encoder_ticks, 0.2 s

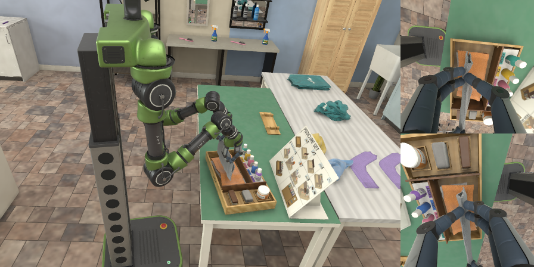R joints -20 -4 128 -13 -86 -163, 450 -115 1009, 0 0 -100, -100 1 0, 0, tips 0 -14 143, 12 1 145, -12 2 145. L joints -26 0 124 -16 -87 -160, 461 73 1010, 0 0 -100, 100 -1 0, 0, tips 0 3 143, 12 -12 144, -12 -11 146. Torso joints 704. Base. Camera 16 -1114 1866, 22 80 -56, 97 -22 7
1826,2005,3509,1905,1065,188,0,0,-14,143,12,1,145,-12,2,145,1755,2047,3464,1864,1058,233,0,0,3,143,12,-12,144,-12,-11,146,704,0,0,2048

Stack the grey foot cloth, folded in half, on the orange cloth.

1816,1968,3534,1898,1073,198,0,0,2,135,12,-11,138,-12,-12,138,1739,2015,3484,1854,1064,249,0,0,-13,134,12,-3,141,-12,5,140,704,0,0,2048
